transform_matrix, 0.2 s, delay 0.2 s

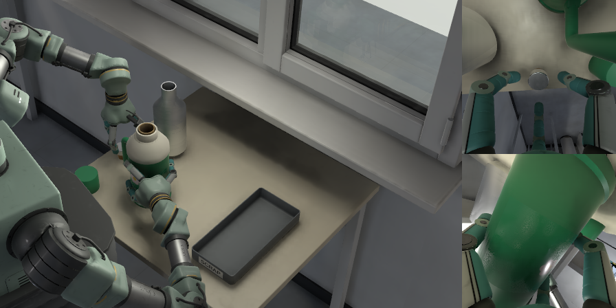R 445 176 96, 22 96 -18, -97 22 -1, 102, tips 0 -83 143, 30 37 148, -31 34 147. L 477 342 68, 0 -1 -100, -78 -63 1, 70, tips 0 43 147, 37 -21 147, -37 -22 147. Base. Camera -228 -1083 1509, 44 57 -69, 80 -59 3
right matrix: -0.034 -0.974 0.222 0.445 -0.174 0.225 0.959 0.176 -0.984 -0.006 -0.177 0.096; gripper: 0.102; thumb: 0.000 -0.083 0.143; index: 0.030 0.037 0.148; middle: -0.031 0.034 0.147
left matrix: 0.631 -0.776 -0.003 0.477 -0.776 -0.631 -0.005 0.342 0.002 0.005 -1.000 0.068; gripper: 0.070; thumb: 0.000 0.043 0.147; index: 0.037 -0.021 0.147; middle: -0.037 -0.022 0.147
base: 0.000 0.000 0.000

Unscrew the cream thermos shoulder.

right matrix: -0.042 -0.974 0.222 0.444 -0.170 0.226 0.959 0.176 -0.985 0.003 -0.175 0.093; gripper: 0.087; thumb: -0.003 -0.030 0.148; index: 0.029 -0.007 0.142; middle: -0.010 -0.012 0.131
left matrix: 0.512 -0.859 -0.004 0.463 -0.859 -0.512 0.002 0.327 -0.004 0.002 -1.000 0.186; gripper: 0.071; thumb: 0.000 0.044 0.147; index: 0.038 -0.022 0.146; middle: -0.038 -0.022 0.147
